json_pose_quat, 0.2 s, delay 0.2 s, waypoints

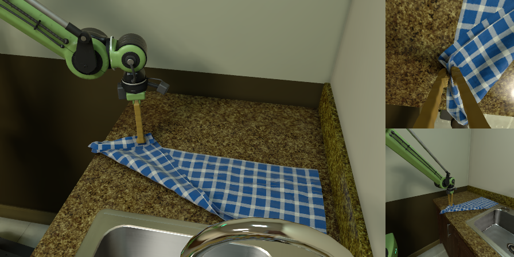R 644 254 942, 1 0 -100, 44 -90 1, 3. Camera 1025 -463 1555, -24 77 -59, 95 30 0
{"arm": {"position": [0.644, 0.254, 0.942], "rotation": [0.002, 0.975, 0.224, 0.003], "gripper": 0.003}}

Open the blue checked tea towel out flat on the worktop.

{"arm": {"position": [0.627, 0.207, 0.992], "rotation": [0.000, 0.999, 0.046, 0.020], "gripper": 0.000}}
